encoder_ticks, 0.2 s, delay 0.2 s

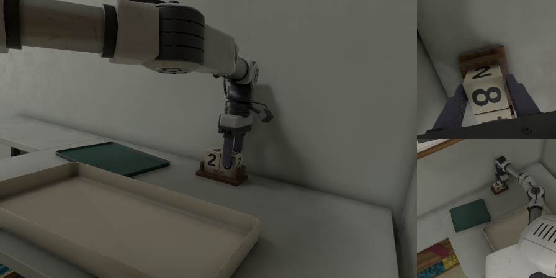R joints 33 91 -101 53 -82 83 100, 906 -77 57, -1 1 -100, -99 -17 1, 53. Torso joints 603. Base. Camera 203 -515 299, 78 58 -23, 61 -79 10
2423,3088,900,2656,1120,2987,3185,53,603,0,0,2048

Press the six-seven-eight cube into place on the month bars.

2426,3107,908,2663,1128,3004,3188,53,603,0,0,2048
